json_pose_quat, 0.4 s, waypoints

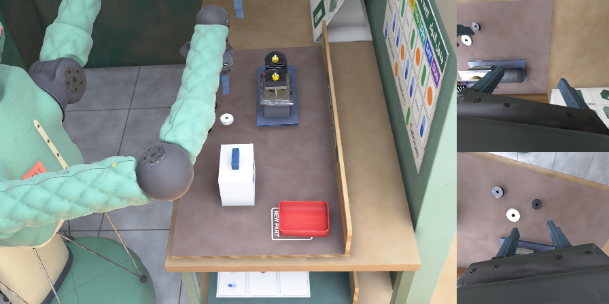R 518 396 108, -1 0 -100, -65 76 0, 58. L 533 619 238, 0 0 -100, 0 100 0, 110. Camera 1005 -724 1125, -27 62 -73, 95 31 -9
{"right": {"position": [0.518, 0.396, 0.108], "rotation": [0.003, 0.347, -0.938, -0.001], "gripper": 0.058}, "left": {"position": [0.533, 0.619, 0.238], "rotation": [0.001, 0.001, -1.000, 0.001], "gripper": 0.110}}

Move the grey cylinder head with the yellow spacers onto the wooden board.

{"right": {"position": [0.639, 0.417, 0.206], "rotation": [0.000, 0.207, -0.978, 0.000], "gripper": 0.110}, "left": {"position": [0.533, 0.619, 0.237], "rotation": [0.000, 0.001, -1.000, 0.000]}}
